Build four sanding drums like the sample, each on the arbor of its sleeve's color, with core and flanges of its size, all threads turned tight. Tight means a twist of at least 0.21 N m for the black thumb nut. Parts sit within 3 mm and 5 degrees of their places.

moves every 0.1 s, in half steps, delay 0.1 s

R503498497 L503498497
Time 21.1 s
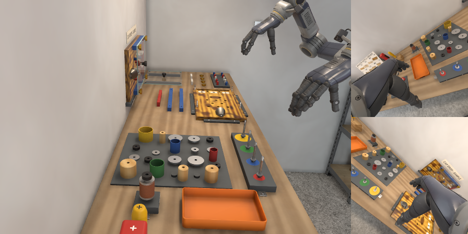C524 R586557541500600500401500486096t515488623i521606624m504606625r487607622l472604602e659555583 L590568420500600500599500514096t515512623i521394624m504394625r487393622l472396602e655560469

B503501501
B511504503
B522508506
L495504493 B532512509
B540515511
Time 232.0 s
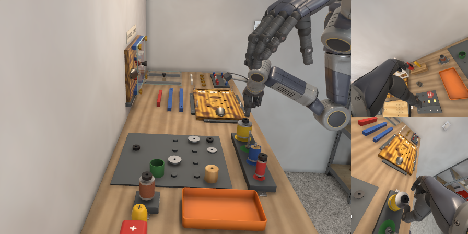C524 R572612510501600499517501599029t516516607i516577608m506543575r490540566l479539560e637596477 L547529378500600500597500524096t515512623i521394624m504394625r487393622l472396602e606521434

R491502495495480496500
R488502496495476496500
R487502494495472496500
R484502492495470496500
R479500491497468497500
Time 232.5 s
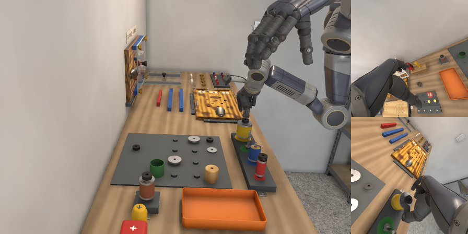C524 R569613509506600495495505600029t516516607i516578608m506543575r490540566l479539560e637596479 L547528378500600500597500524096t515512623i521394624m504394625r487393622l472396602e606521434

R476498491497464497500e495502516
R473496488496462499500e493502512
R469492485496462499500e490500510
R469490485497462500500
R466490482499458502500
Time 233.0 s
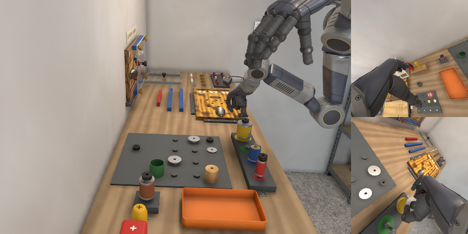C524 R561612506510599495462509592029t516516607i516578608m506543575r490540566l479539560e636596482 L547528378500600500597500524096t515512623i521394624m504394625r487393622l472396602e606521434

R467488481497460503500
R467484478499462504500e485502503
R467484478499462504500e485502496
R466484472501462506500e485500496
R467482473499466507500e487500497
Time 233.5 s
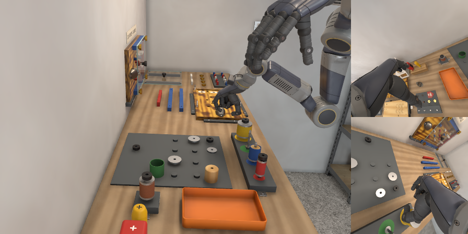C524 R551609501509600497430509571029t516516607i516578608m506543575r490540566l479539560e632596483 L547528378500600500597500524096t515512623i521394624m504394625r487393622l472396602e606521434

R472482474499468507500e487500497
R475482474501472508500e488500496
R479484475502474507500e489500494
R482486478501476506500e489498494
R484486479501480506500e492498494
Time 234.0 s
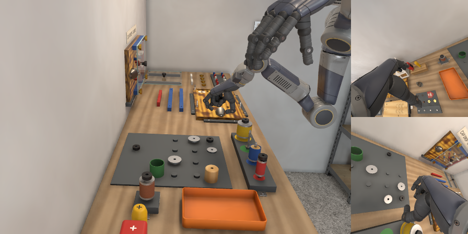C524 R543605494504600500413504549029t516516607i516578608m506543575r490540566l479539560e629596482 L547528378500600500597500524096t515512623i521394624m504394625r487393622l472396602e606521434

R487488481501484506500e494500495
R491492485499488504500e495500496
R495494491500492503500
R498496493500496503500
hold
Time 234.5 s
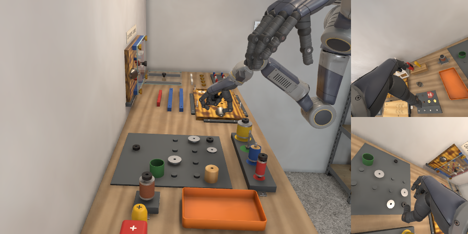C524 R539603490500600500408500538029t516516607i516578608m506543575r490540566l479539560e627596481 L547528378500600500597500524096t515512623i521394624m504394625r487393622l472396602e607521434

hold
R503516500500494500500
R503538500500486500500
R503558500500478500500
R504570498500474500500
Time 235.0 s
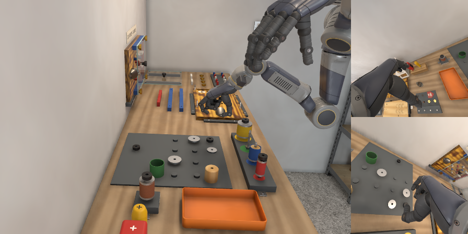C524 R539608490500600500405500531029t516516607i516578608m506543575r490540566l479539560e631596481 L547529378500600500597500524096t515512623i521394624m504394625r487393622l472396602e607521434

R503568500500474500500
R503558500502478501500
R503542500500484503500
R504526498499490502500
R504510498
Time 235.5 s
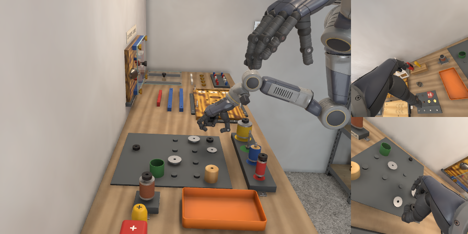C524 R539624490500600500401500512029t516516607i516578608m506543575r490540566l479539560e639596480 L547528378500600500597500524096t515512623i521394624m504394625r487393622l472396602e606521434

hold
R501498498
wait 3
R503516500
R503536500
R503550500
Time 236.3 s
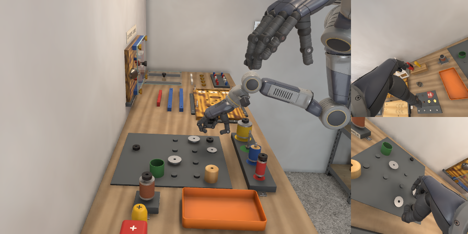C524 R539626490500600500401500511029t516516607i516578608m506543575r490540566l479539560e640596479 L547529378500600500597500524096t515512623i521394624m504394625r487393622l472396602e606521434

R501554498
R503552497
R503546497
R503534500
R503522500
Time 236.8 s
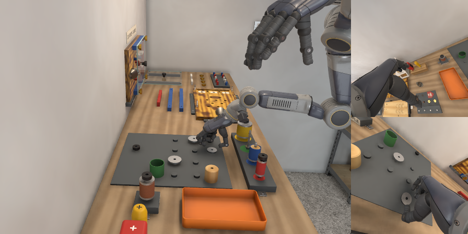C524 R539641490500600500401500511029t516516607i516578608m506543575r490540566l479539560e642595479 L547528378500600500597500524096t515512623i521394624m504394625r487393622l472396602e606521434

R503514500
R501506498
R501502498
hold
hold
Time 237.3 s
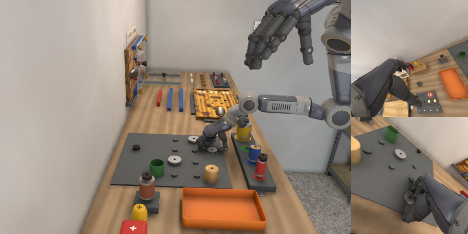C524 R539644490500600500401500511029t516516607i516577607m506543575r490540566l479539560e643595479 L548528378500600500597500524096t515512623i521394624m504394625r487393622l472396602e606521434

Rt501504500i501496500
Rt501505500i501495500
hold
Rt500504500i500495501
Ri500495501
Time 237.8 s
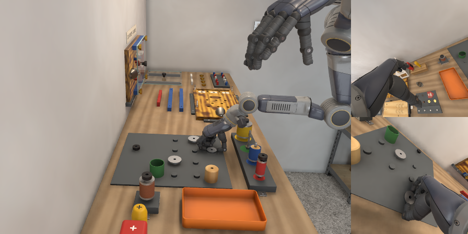C524 R539644490500600500401500511022t516521607i517573607m506543575r490540566l479539560e642595479 L547529378500600500597500524096t515512623i521394624m504394625r487393622l472396602e606521434

hold
Rt500499499i500499499m500500499r500500499l500500499
Rt500502499i500497498m500500497r500500497l500500498
Rt501504499i501496498l501500497
Rm500500497r500500497
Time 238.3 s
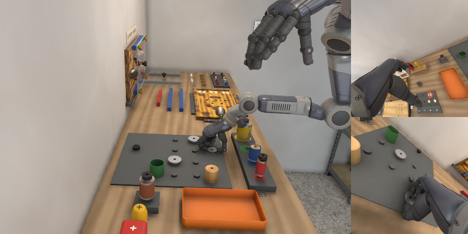C524 R539644490500600500401500511020t516521606i517570607m506543573r490540565l478539559e642595479 L547529378500600500597500524096t515512623i521394624m504394625r487393622l472396602e606521434

Rt501505499i501494499m500500497r500500497l501501497
Rm500500497r500500497
Rm500500497r500500497l500500498
Rm500500497r500500497l500500498
R503494500
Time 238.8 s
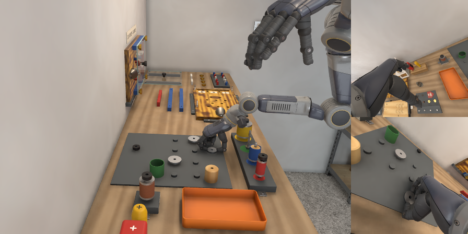C524 R539644490500600500401500511019t517522607i517570607m506544568r490540560l479540555e642595479 L547528378500600500597500524096t515512623i521394624m504394625r487393622l472396602e606521434

R503484500m500500497r500501497l500501498
R501466498
R503446497t501506498i501494498m500500497l500501498
R505424497500496500500
R512408492500492500500t500506498m500501498r499501499l500501499
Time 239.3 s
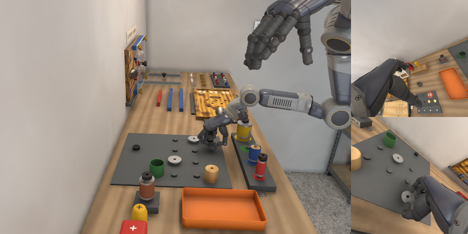C524 R540636490500600500401500511018t517523606i517568607m506544564r490541557l478541552e642595479 L547529378500600500597500524096t515512623i521394624m504394625r487393622l472396602e606521434

R528412479500492500500l500501499
R548426464500492500500t500498501i499504502m500500508r500499507l500498506
R564452454500490500500
R546480466
Rt500499501m500500505
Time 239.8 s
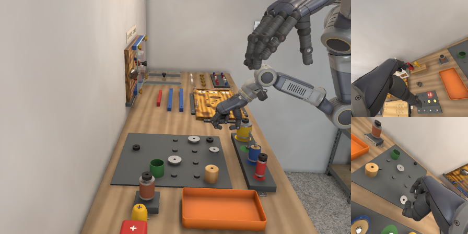C524 R550617482499600500400499502014t518526606i517567607m506544570r490540563l478539557e647595479 L547529378500600500597500524096t515512623i521394624m504394625r487393622l472396602e606521434

Rr500500502l501500502
Rr500500502
R500494500t499494500i499506500
R498476506500504500500t498490501i499510500r500500501l500500501
R489470517500508500500
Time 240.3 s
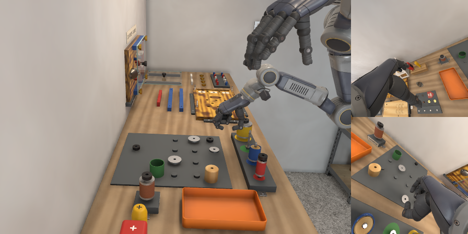C524 R550616482500600500400500503019t517523606i517571608m506543574r490540565l479539559e649594479 L547529378500600500597500524096t515512623i521394624m504394625r487393622l472396602e606521434

R468498536500510500500
R456526544500512500500t500499500
R465526536500510500500
R481514520
R496506507
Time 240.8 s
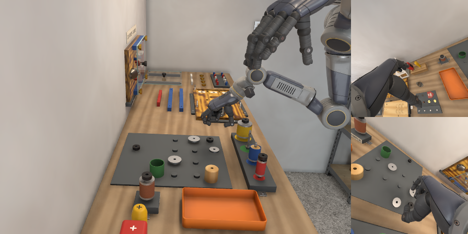C524 R542618491500600499401500512029t516516607i516577608m506543574r490540566l479539560e639596479 L547529378500600500597500524096t515512623i521394624m504394625r487393622l472396602e606521434

hold
hold
hold
R501516498
R501536498
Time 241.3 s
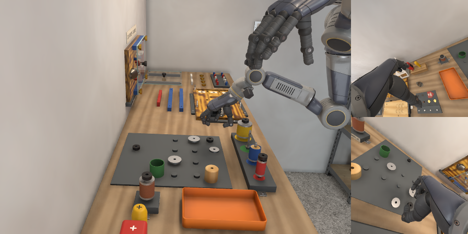C524 R541619491500600500401500512029t516516607i516577608m506543574r490540566l479539560e639596479 L548528378500600500597500524096t515512623i521394624m504394625r487393622l472396602e607521434

R503548497
R503554497
R504558498
R504558498
R504552498
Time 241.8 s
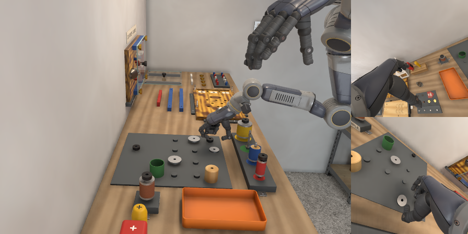C524 R541634491500600500401500511029t516516607i516577608m506543574r490540566l479539560e643595479 L547528378500600500597500524096t515512623i521394624m504394625r487393622l472396602e606521434

R504546498
R503534497
R501522498
R503512500
R503506500
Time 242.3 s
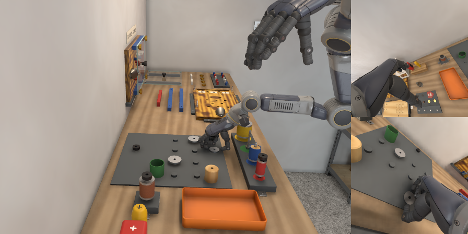C524 R542644491500600500401500511029t516516607i516577608m506543574r490540566l479539560e645595479 L547529378500600500597500524096t515512623i521394624m504394625r487393622l472396602e606521434

hold
hold
Rt501506499i501495500
hold
Ri500495500
Ri500495500
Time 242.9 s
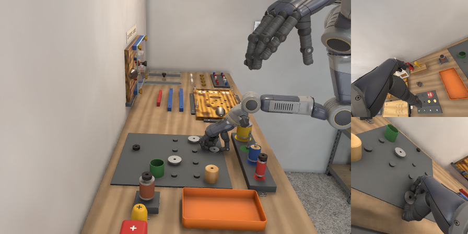C524 R542644491500600500401500512023t517521606i517574607m506543574r490540566l479539560e645595479 L547529378500600500597500524096t515512623i521394624m504394625r487393622l472396602e606521434

Ri500495500
Rt499497500i500499500
Rt499501500i500499499m500500499r500500499l500500499
Rt500504499i501497498m500500497r500500497l501500497
R501500498
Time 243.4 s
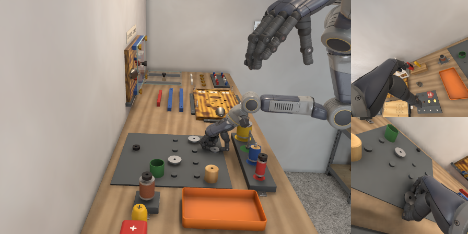C524 R542644491500600500401500512022t516520606i517571607m506544574r490540566l479539559e645595479 L547528378500600500597500524096t515512623i521394624m504394625r487393622l472396602e606521434

Rt501505499i501494499m500500497r500500497l501501497
Rm500500497r500500497l501500497
Rm500500497r500500497l500500498
Rm500500497r500500497l500500498
R503496500m500500497r500500497l500500498
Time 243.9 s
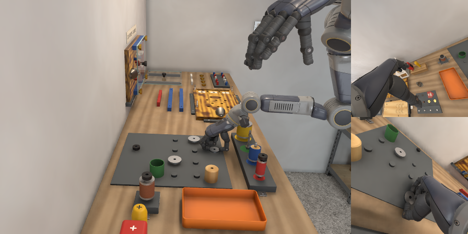C524 R542644491500600500401500512019t516522607i517570607m506544569r491540561l479539555e645595479 L547528378500600500597500524096t515512623i521394624m504394625r487393622l472396602e606521434

R503490500
R501476498i500496499m500500497r500501498l500501498
R501458498t500502499i500498500m500501498l500501499
R503436497t500501499m500501500r499502500l500501500
R505416497500496500500i500498499m500500502r499501501l500500501
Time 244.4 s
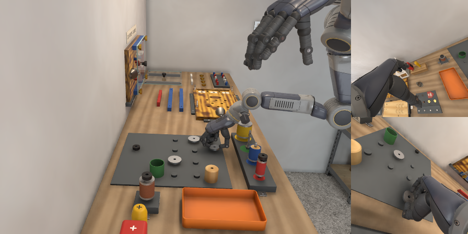C524 R542639491500600500401500512018t517523606i517569608m506544565r491540557l479540552e645595479 L547529378500600500597500524096t515512623i521394624m504394625r487393622l472396602e606521434

R516408487500492500500r499501502l500500502
R533416473500490500500
R554438456501490498500t500501500i500497499
R568464445501490498500t500502500i501496499m500500499r500500499l500500499
R575482437500490500500t500503499m500501498r500501498l500501498
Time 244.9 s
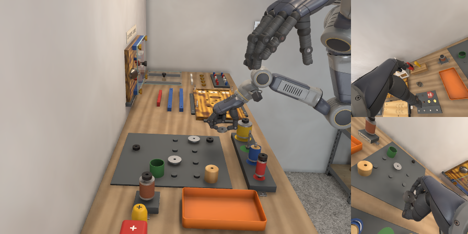C524 R548618486500600500400500505018t517523606i517569608m506544566r490542559l478540554e647595479 L547529378500600500597500524096t515512623i521394624m504394625r487393622l472396602e606521434

R577494434500490500500i501495498
R572500440500490500500t500504498m500501498r500501498l500501498
R564502447498490499500t501505498i501493498
R551500457498492499500t500505498
R534500471t500503499i500495499l501500500
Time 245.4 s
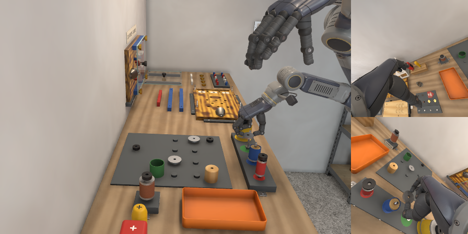C524 R567616470500600500400500496019t517523607i517569608m506545564r490543557l478542551e667587482 L548528378500600500597500524096t515512623i521394624m504394625r487393622l472396602e606521434

R520500482500498500500t500502499i500496498m500499502r500500501l501499502
Rm500499503r500499502
R504500498r500499503l501499502
Rm500500502
hold
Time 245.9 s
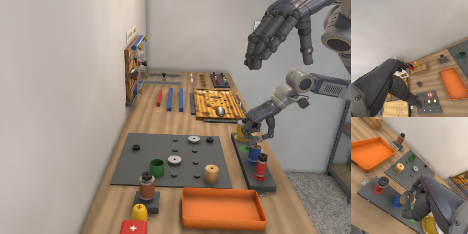C524 R572616465500600500400500494018t517523607i517569608m506544566r490542559l479541553e672584483 L547529378500600500597500524096t515512623i521394624m504394625r487393622l472396602e606521434

hold
R502506504
R502514510
R502518507
R502516501
